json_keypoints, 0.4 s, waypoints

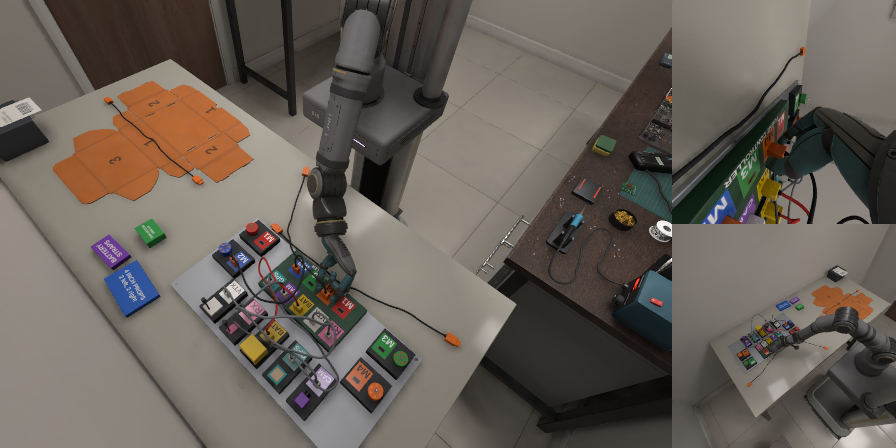R 519 323 37, 72 6 -69, -8 100 1, 13, tips 13 22 104, 13 58 105, 5 37 58. Base. Camera 748 511 696, -45 -36 -82, -67 74 5
{"arm": {"points": [432.1, 315.3, 119.9, 520.0, 306.4, 37.0, 517.4, 339.3, 37.2], "thumb": [12.8, 21.8, 104.1], "index": [12.6, 57.6, 105.2], "middle": [5.3, 37.1, 58.2]}, "base": [0.0, 0.0, 0.000]}

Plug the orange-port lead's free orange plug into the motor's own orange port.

{"arm": {"points": [344.8, 310.5, 200.3, 419.1, 272.0, 112.7, 420.7, 304.4, 106.1], "thumb": [12.4, 21.8, 104.1], "index": [12.6, 57.4, 105.1], "middle": [5.4, 36.1, 62.3]}, "base": [-0.1, 0.1, 0.000]}
